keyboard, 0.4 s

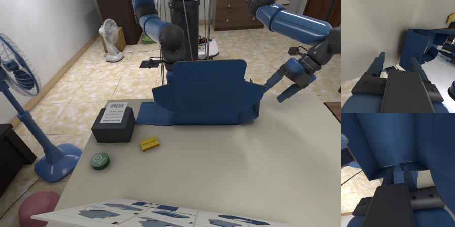R -13 442 604, 0 100 -1, -11 -1 -99, 30. L 332 434 576, -58 81 5, -81 -58 6, 70. Base. Camera 1323, -5 65 75, 100 8 0

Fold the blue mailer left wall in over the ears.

R> z3 L> a2 f13 w1 j5
